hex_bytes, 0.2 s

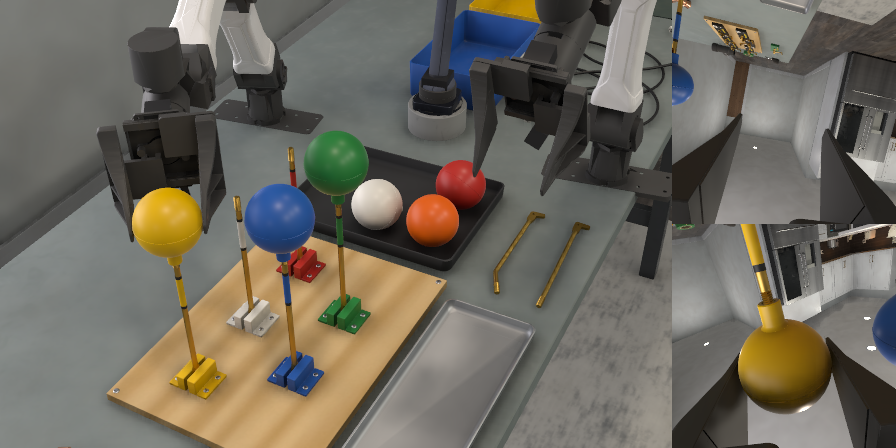R -206 592 789, 12 1 -99, 99 -1 12, 75. L 165 574 837, -46 40 -79, 87 1 -50, 75. Camera 842, -3 60 80, 100 4 0

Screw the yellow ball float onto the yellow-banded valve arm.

7C37EF92380C7D07F301D80080180180080080000E
